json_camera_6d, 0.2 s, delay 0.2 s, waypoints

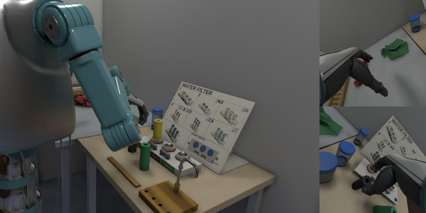R -110 67 1018, -7 96 28, 81 -11 58, 60, tips 15 9 124, 21 84 125, 4 84 125. L -411 -149 1250, -7 96 28, -55 19 -81, 96, tips 15 12 123, 21 -106 124, 4 -106 125. Base. Camera 480, 7 -96 -28
{"right": {"position": [-0.110, 0.067, 1.018], "rotation": [-0.586, -0.268, 0.765, 0.807, -0.110, 0.580], "gripper": 0.060, "thumb": [0.015, 0.009, 0.124], "index": [0.021, 0.084, 0.125], "middle": [0.004, 0.084, 0.125]}, "left": {"position": [-0.411, -0.149, 1.250], "rotation": [0.834, 0.210, -0.510, -0.547, 0.194, -0.814], "gripper": 0.096, "thumb": [0.015, 0.012, 0.123], "index": [0.021, -0.106, 0.124], "middle": [0.004, -0.106, 0.125]}, "base": [0.000, 0.000, 0.000]}

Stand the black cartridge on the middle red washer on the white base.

{"right": {"position": [-0.111, 0.075, 1.018], "rotation": [-0.586, -0.265, 0.766, 0.807, -0.108, 0.580], "gripper": 0.061, "thumb": [0.015, 0.009, 0.124], "index": [0.021, 0.084, 0.125], "middle": [0.003, 0.085, 0.125]}, "left": {"position": [-0.411, -0.149, 1.251], "rotation": [0.834, 0.209, -0.510, -0.547, 0.194, -0.814], "gripper": 0.096, "thumb": [0.015, 0.012, 0.123], "index": [0.021, -0.106, 0.124], "middle": [0.004, -0.106, 0.125]}, "base": [0.000, 0.000, 0.000]}
